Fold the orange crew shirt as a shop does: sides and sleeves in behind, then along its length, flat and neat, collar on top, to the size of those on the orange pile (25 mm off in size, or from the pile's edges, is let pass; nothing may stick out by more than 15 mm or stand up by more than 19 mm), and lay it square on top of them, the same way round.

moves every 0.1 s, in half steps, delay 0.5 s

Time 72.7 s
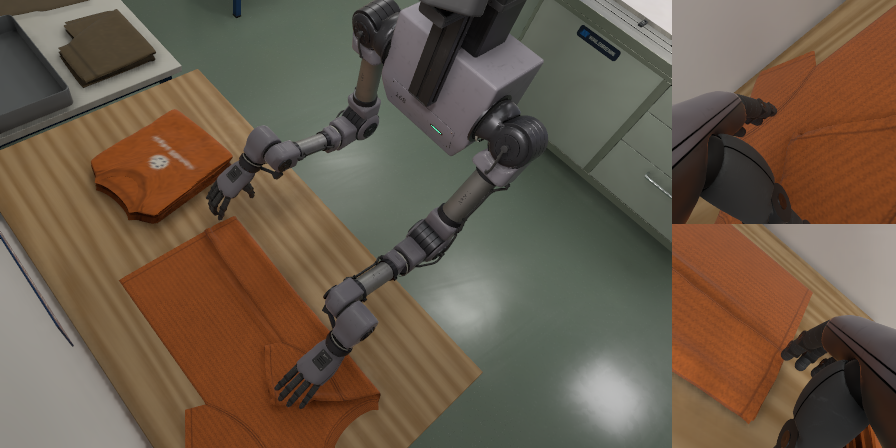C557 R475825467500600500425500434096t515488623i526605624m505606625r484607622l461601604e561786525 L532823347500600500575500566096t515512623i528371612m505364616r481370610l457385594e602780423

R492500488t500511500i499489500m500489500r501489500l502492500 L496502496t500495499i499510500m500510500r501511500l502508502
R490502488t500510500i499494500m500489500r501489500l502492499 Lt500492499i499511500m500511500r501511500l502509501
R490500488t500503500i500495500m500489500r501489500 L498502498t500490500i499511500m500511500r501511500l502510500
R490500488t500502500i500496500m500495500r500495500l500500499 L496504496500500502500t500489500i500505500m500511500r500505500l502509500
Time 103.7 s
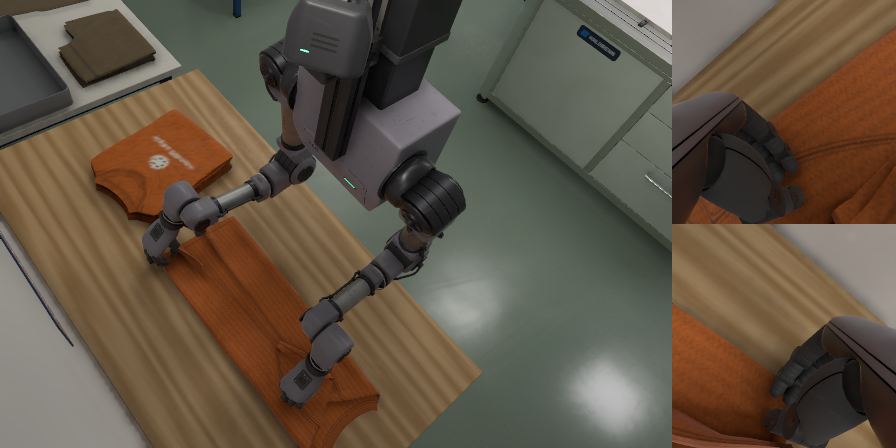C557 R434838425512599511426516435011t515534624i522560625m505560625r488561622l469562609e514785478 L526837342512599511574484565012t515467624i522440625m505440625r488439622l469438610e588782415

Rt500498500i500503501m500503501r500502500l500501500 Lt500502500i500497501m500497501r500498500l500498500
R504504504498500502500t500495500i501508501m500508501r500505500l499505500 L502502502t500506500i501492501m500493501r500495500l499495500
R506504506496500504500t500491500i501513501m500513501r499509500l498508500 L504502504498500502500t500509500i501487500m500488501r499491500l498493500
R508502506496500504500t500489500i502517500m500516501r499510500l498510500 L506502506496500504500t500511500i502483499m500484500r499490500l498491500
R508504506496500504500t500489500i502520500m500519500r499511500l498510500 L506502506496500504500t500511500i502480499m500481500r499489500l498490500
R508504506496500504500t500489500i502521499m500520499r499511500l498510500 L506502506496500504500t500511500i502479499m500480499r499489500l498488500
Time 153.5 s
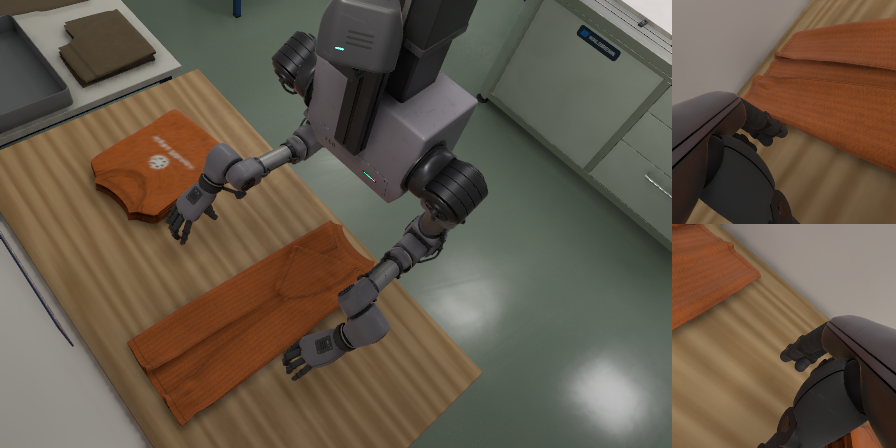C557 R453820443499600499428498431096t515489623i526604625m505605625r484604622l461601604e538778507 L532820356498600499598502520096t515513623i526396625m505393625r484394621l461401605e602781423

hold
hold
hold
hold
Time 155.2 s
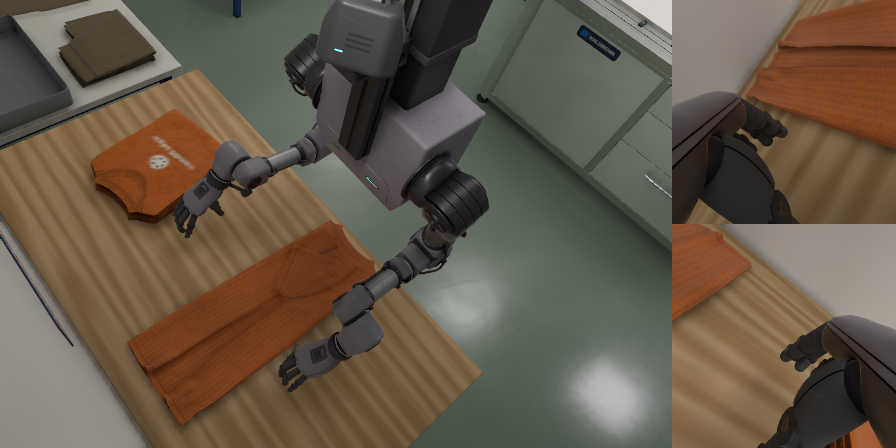C557 R456820446499600499424498435096t515489623i526604625m505605625r484604622l461601604e543778505 L533822348504599490597499524096t515513623i526396625m505393625r484394621l461401605e604781419

L527478444458486487500
L517468446454488491500
L501456448452494495500
L481444448448498501500
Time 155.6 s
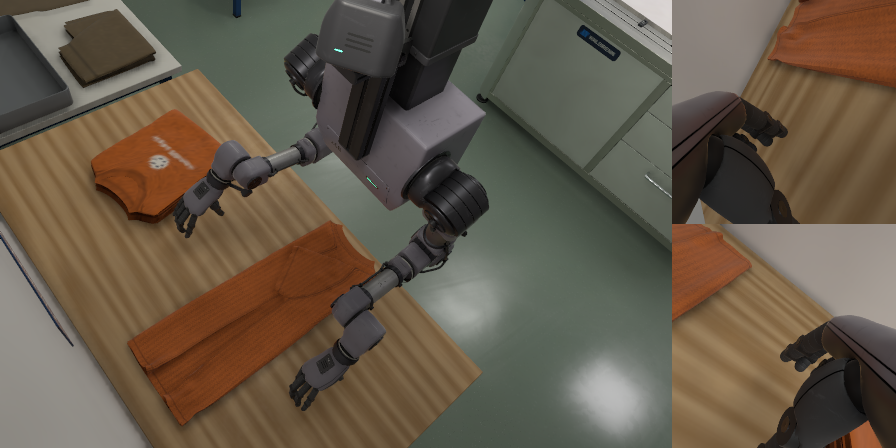C557 R456820446499600499424498435096t515489623i526604625m505605625r484604622l461601604e543778505 L541823336515595472593496538096t515513623i526396625m505393625r484394621l461401605e605780420

L453432453448504511500
L426424463452512523500
L396418475456522533500
L372416490464532538500
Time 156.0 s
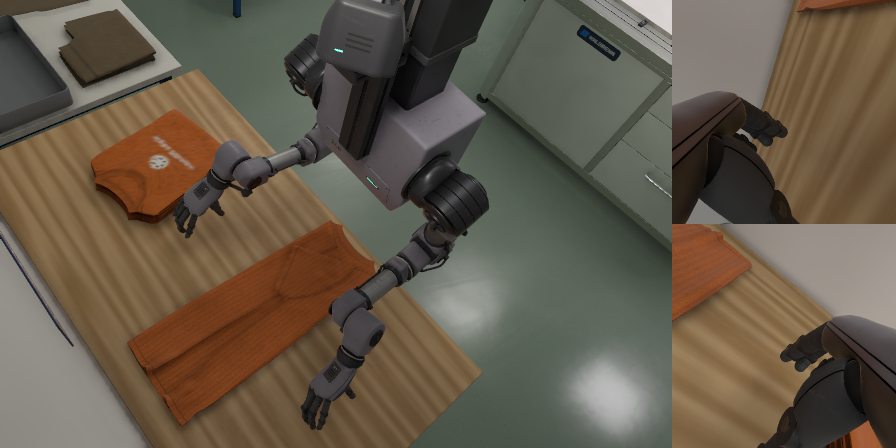C557 R456820446499600499424498435096t515489623i526604625m505605625r484604622l461601604e543778505 L546817323526581447588503547096t515513623i526396625m505393625r484394621l461401605e605780422

L358424508474542540500
L358438524486548538500e471514446
L360454538496554532500e471514442
L371474548508556522500e469512442
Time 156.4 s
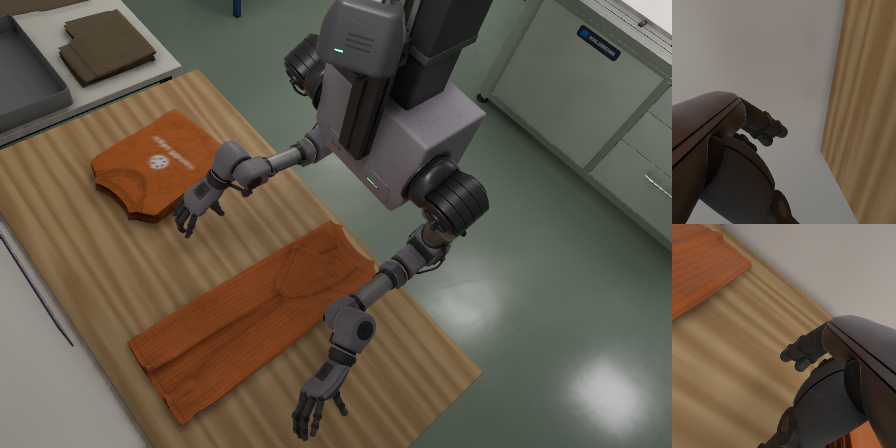C557 R456820446499600499424498435096t515489623i526604625m505605625r484604622l461601604e543778505 L534801313515559420588529538096t515513623i526396625m505393625r484394621l461401605e601782418

L381492555516554514500e467506442
L397508555524552504500
L411526555530548494500
L427540551534542486500
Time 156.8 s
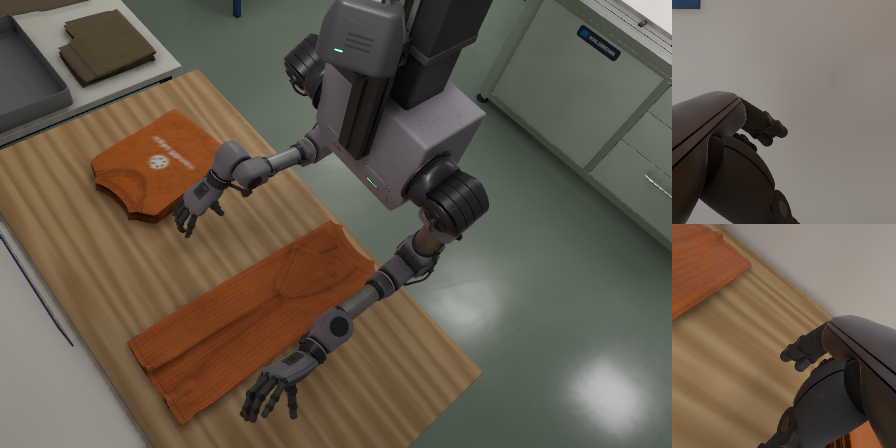C557 R456820446499600499424498435096t515489623i526604625m505605625r484604622l461601604e543778504 L502785316475544414583556505096t515513623i526396625m505393625r484394621l461401605e593785409

L443550543536534478500
L458556535536526472500
L474560524536518466500
L486560514536510464500
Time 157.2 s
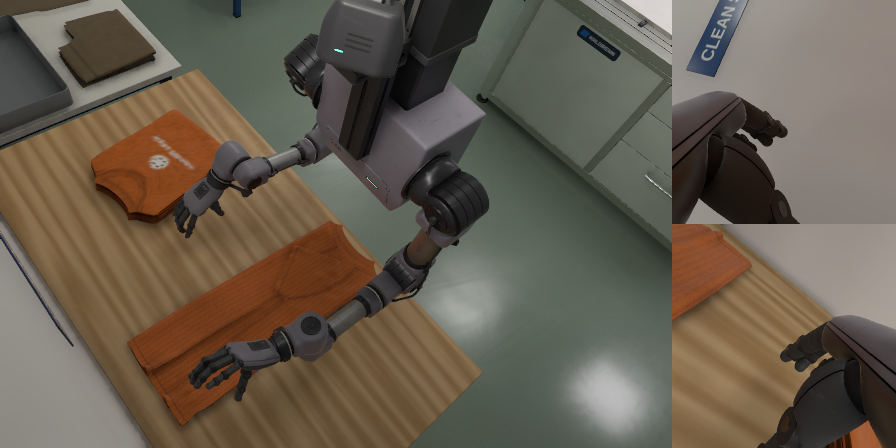C557 R456820446499600499424498435096t515489623i526604625m505605625r484604622l461601604e543778504 L476785328443551436576563483096t515513623i526396625m505393625r484394621l461401605e585786398

L496556506534502462500
L504552498532496462500
L510546494528490464500
L514538490522488468500
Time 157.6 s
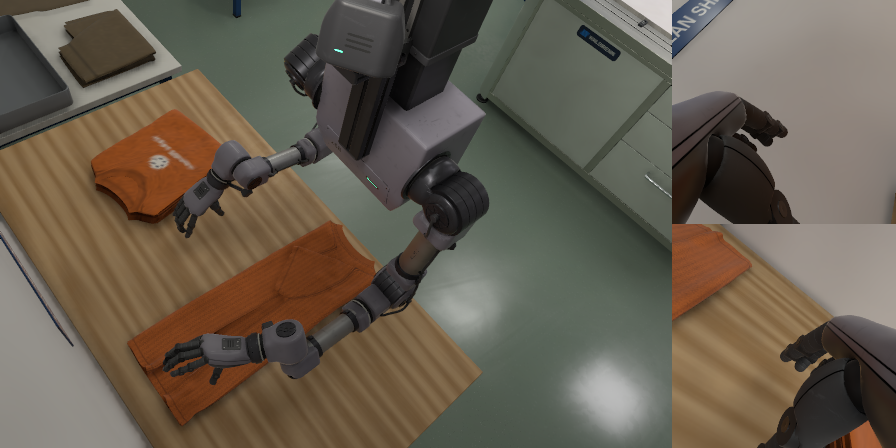C557 R456820446499600499424498435096t515489623i526604625m505605625r484604622l461601604e543778505 L465796337442571461581555480096t515513623i526396625m505393625r484394621l461401605e579785391

L516532488518486470500
L516526486516486474500
L514522486512486478500
L514516490508488482500
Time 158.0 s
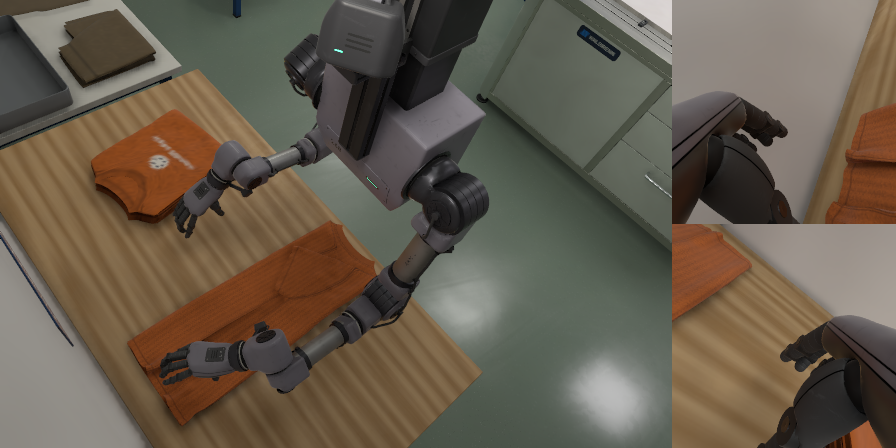C557 R456820446499600499424498435096t515489623i526604625m505605625r484604622l461601604e543778505 L465811340467593485594532491096t515513623i526396625m505393625r484394621l461401605e571783380

L510510492506490486500
L506506494504494492500
L504504496502496496500
hold
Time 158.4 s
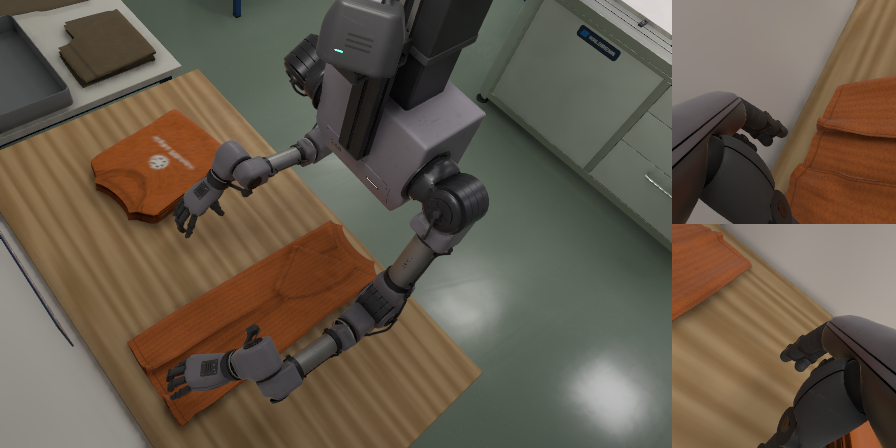C557 R456820446499600499424498435096t515489623i526604625m505605625r484604622l461601604e543778505 L470818337489599496599511504096t515513623i526396625m505393625r484394621l461401605e568781376

L500500502
hold
hold
hold
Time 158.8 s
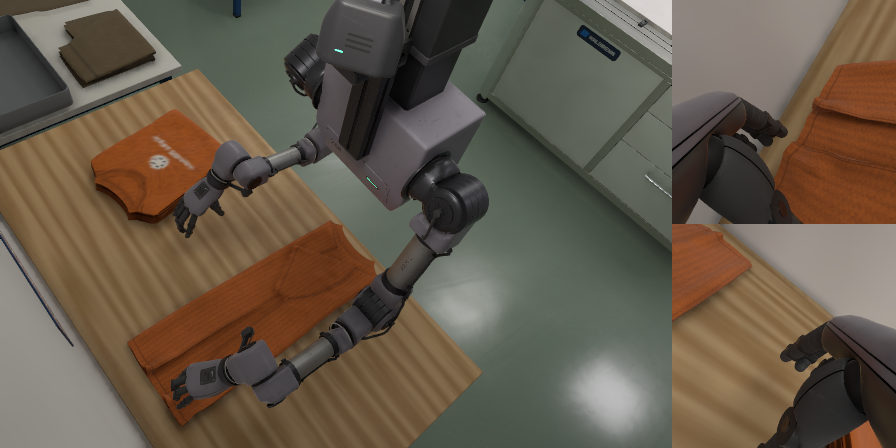C557 R456820446499600499424498435096t515489623i526604625m505605625r484604622l461601604e543778505 L472820336498600500599502511096t515513623i526396625m505393625r484394621l461401605e567781374

R494498500500502502500
R482496502498508506500
R470492504498514510500
R458486507498518514500
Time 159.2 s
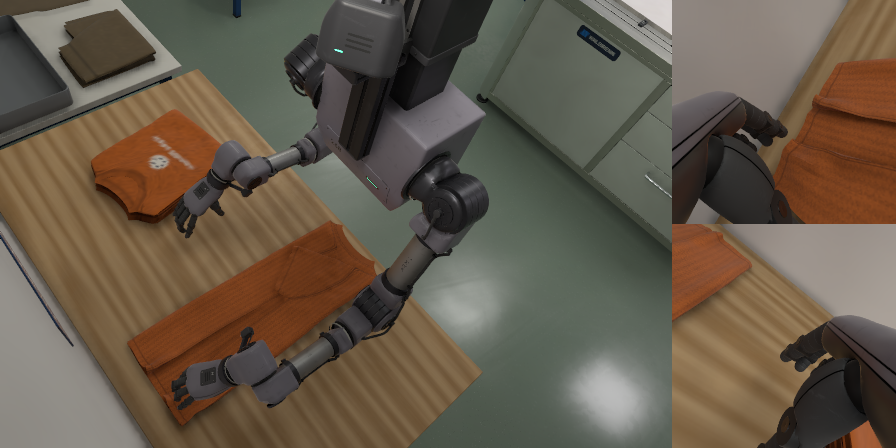C557 R456820446499600499424498435096t515489623i526604625m505605625r484604622l461601604e543778505 L472820336498600500599502512096t515513623i526396625m505393625r484394621l461401605e567781374

R448478505494522520500
R440470505492524524500
R434462503490524528500
R428452497486524534500
R428442489482522538500
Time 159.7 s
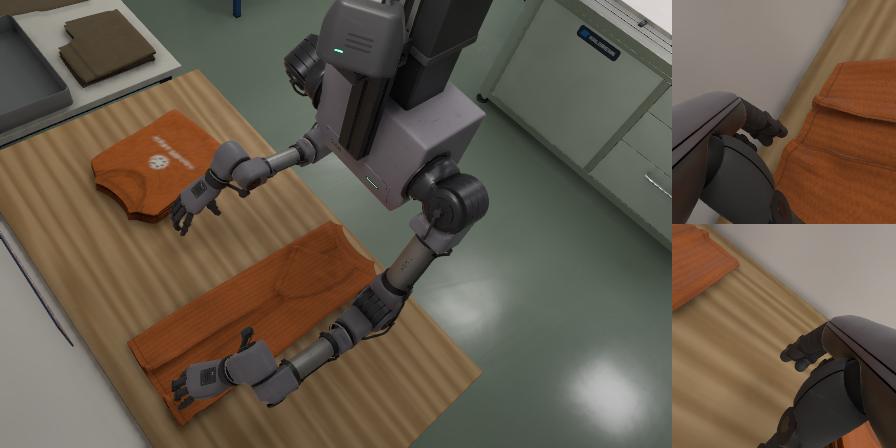C557 R451818447493600498419494441096t515489623i526604625m505605625r484604622l461601604e541779505 L472820336498600500599502511096t515513623i526396625m505393625r484394621l461401605e567781374

R432434479479516542500
R442428467477508544500
R451424453475498544500
R465426436472488540500
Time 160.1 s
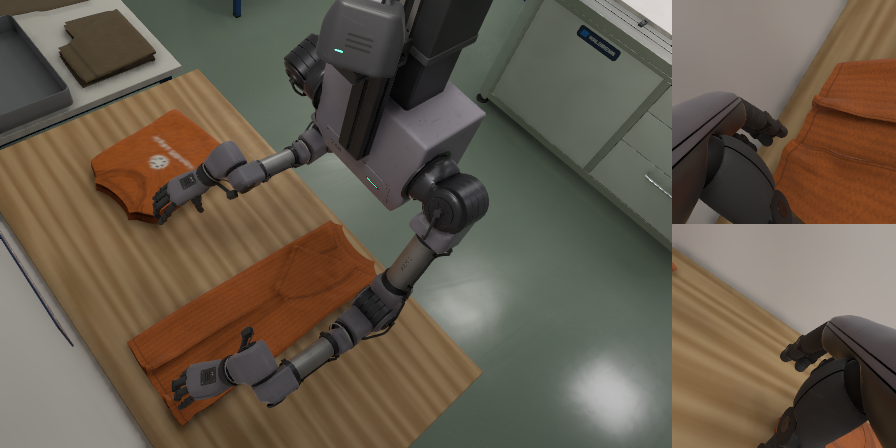C557 R439812447477597495414478455096t515489623i526604625m505605625r484604622l461601604e538779505 L472820336498600500599502511096t515513623i526396625m505393625r484394621l461401605e567781374

R483436422474478534500
R501448406478466530500
R513456382486456528500e454508479
R524468362496448522500e451512455
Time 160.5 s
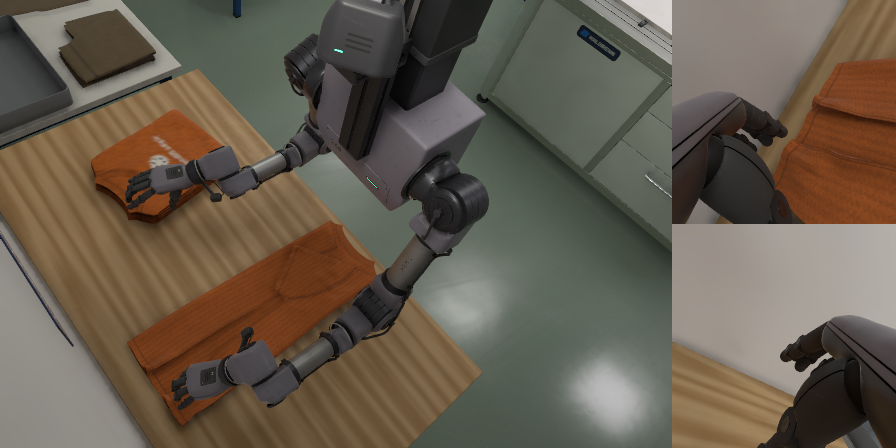C557 R421796441445582483423443472096t515489623i526604625m505605625r484604622l461601604e530782503 L472820336498600500599502511096t515513623i526396625m505393625r484394621l461401605e567781374

R534484352504444516500e451512445
R544508355512442508500
R548534371522444500500 L500500500
R547554389530450492500
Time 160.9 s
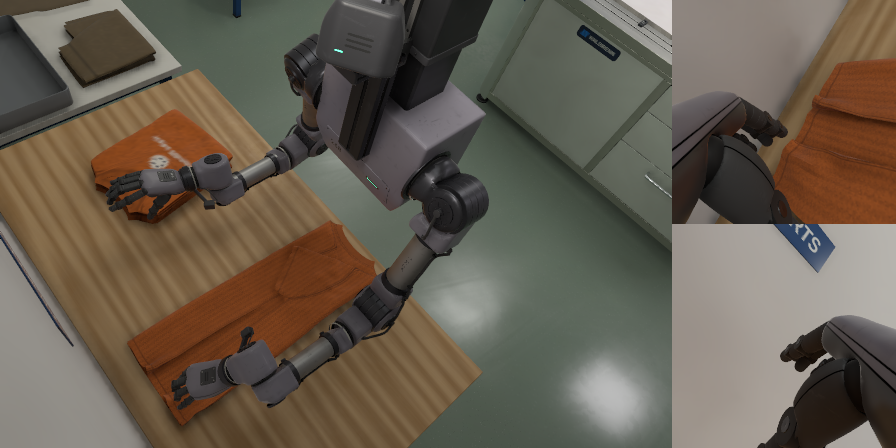C557 R418782422433562459445421471096t515489623i526604625m505605625r484604622l461601604e522783500 L472820336498600500599502512096t515513623i526396625m505393625r484394621l461401605e567781374

R541568409534456484500
R535576430538464480500
R529580448544472477500
R522578466546480477500
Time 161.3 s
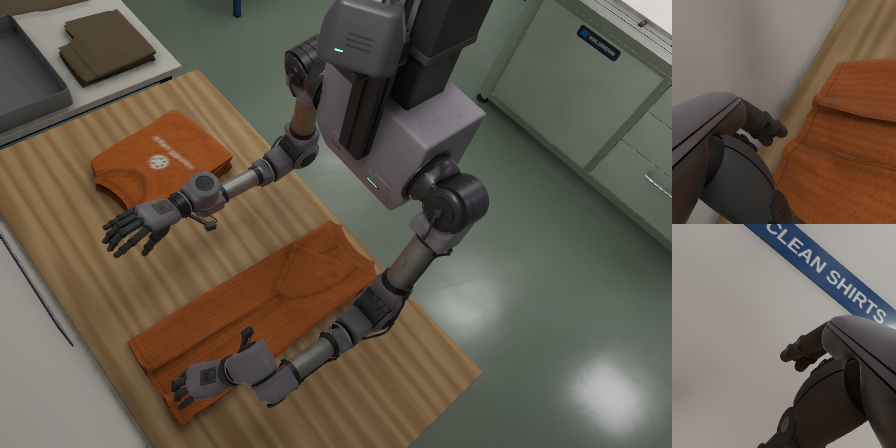C557 R427781390447559439470420449096t515489623i526604625m505605625r484604622l461601604e512785486 L472820336498600500599502512096t515513623i526396625m505393625r484394621l461401605e567781374

R514572482546486477500
R508564494544492477500
R504554502540498480500
R502542506536502484500
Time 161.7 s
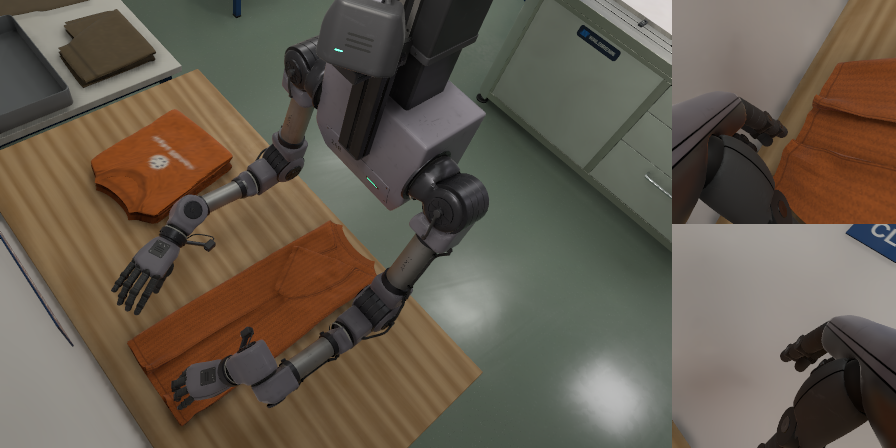C557 R436797372472579446480440422096t515489623i526604625m505605625r484604622l461601604e503785475 L472820336498600500599502512096t515513623i526396625m505393625r484394621l461401605e567781374

R500532510530504488500
R498522508524502492500
R498512502518500494500
R500504498512500496500
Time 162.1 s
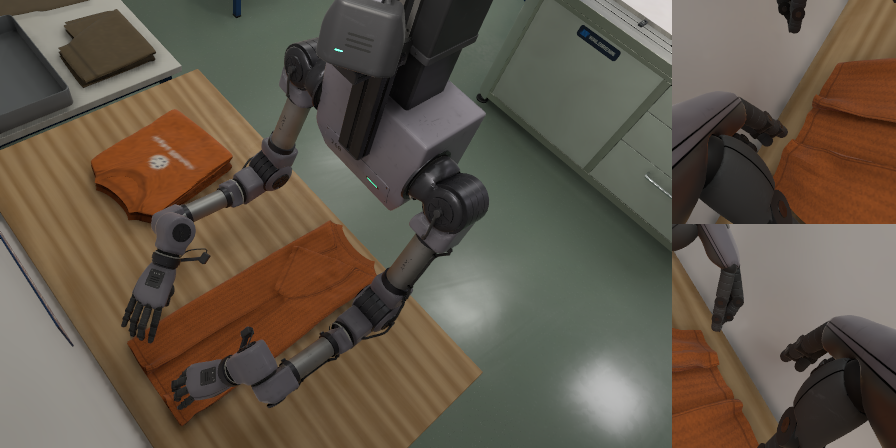C557 R440813370490596474480472406096t515489623i526604625m505605625r484604622l461601604e496782466 L472820336498600500599502512096t515513623i526396625m505393625r484394621l461401605e567781374

R500500498
hold
hold
hold
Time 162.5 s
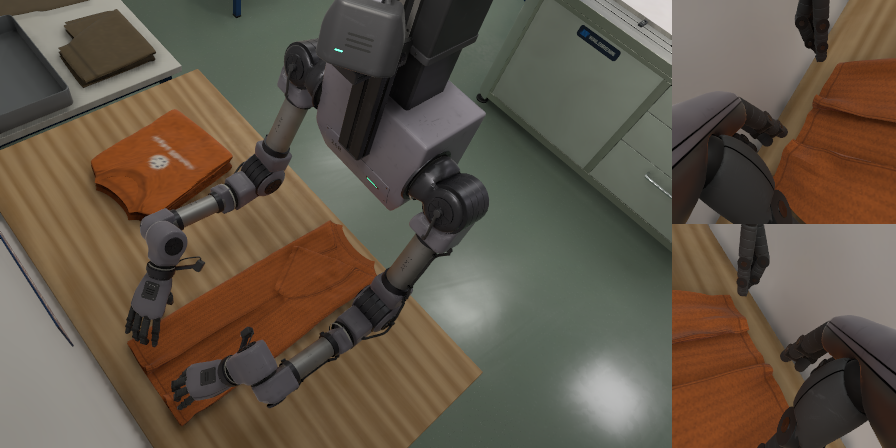C557 R440820372499600495477494403096t515489623i526604625m505605625r484604622l461601604e492780461 L472820336498600500599502511096t515513623i526396625m505393625r484394621l461401605e567781374

hold
hold
R498504498t500505501i500497500m500496500r500497500l500499501 L496504498t500497501i500504500m500505500r500505500l501504502
R494508496t500509501i499493500m500492500r501493500l501496502 L494508494t500493502i499507501m500508501r501508500l502507503
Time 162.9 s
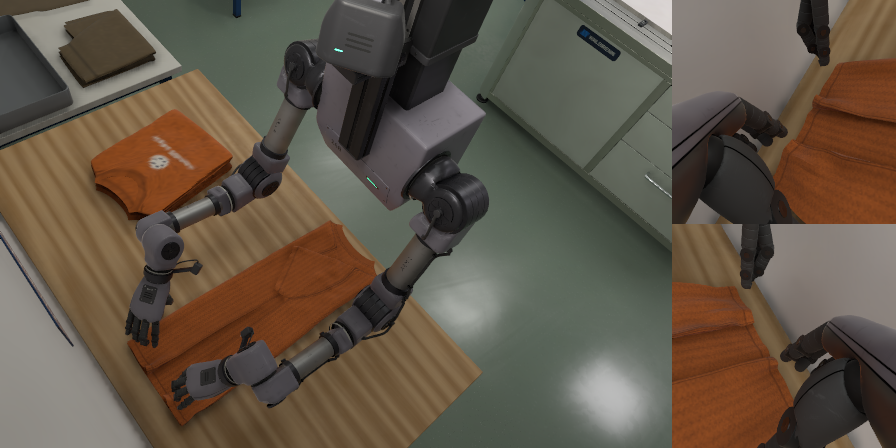C557 R440820372500600498477498403096t515489623i526604625m505605625r484604622l461601604e492780460 L472820336498600500599502511096t515513623i526396625m505393625r484394621l461401605e567781374

R492510492t500512501i499491500m500490500r501490500l501494503 L490510492t500490501i499509500m500511500r501510500l502509504
R490512490t500510500i499490500m500489500r501490500l502493503 L488510492t500489501i499506499m500511501r501510500l502509502
R488512490i499490500m500489500r501490500l502493503 L488512492t500489500m500511500r501511500l502508501
R488512490i499490500m500489500r501490500l502492502 L488514492t500490500i500504499m500511500r501511500l502509500
R488516490t500487498i499490500m500489500r501489500l502492501 L486516490t500490500i499507500m500511500r501511500l501504500
R488516488t500490500i499494500m500494500r501493500l501493500 L486514490t500490500i499509500m500511500r501511500l501504500
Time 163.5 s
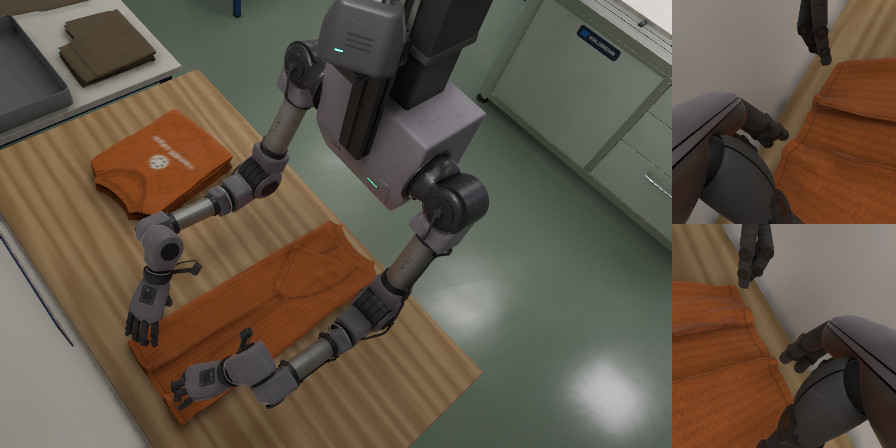C557 R439821372500600498477498403088t515495624i525598625m505599625r485599622l461597606e491779459 L471821335498600500599502511092t515508624i525404627m505399625r484400621l462408608e566780373

R486514486t500514500i500496500m500499500r500495500l501495500 L486514488t500490500i499510500m500505500r500505500l501503500
R486516488t500501500i500499500m500499500r500499500l500500499 L486516488t500498500i499509500m500505500r500504500
R488516488t500501499i500496500m500496500r500496500l500498500 L486516488t500497500i500504500m500502500l500501500
R488516488t500497499l501497500 L486516490
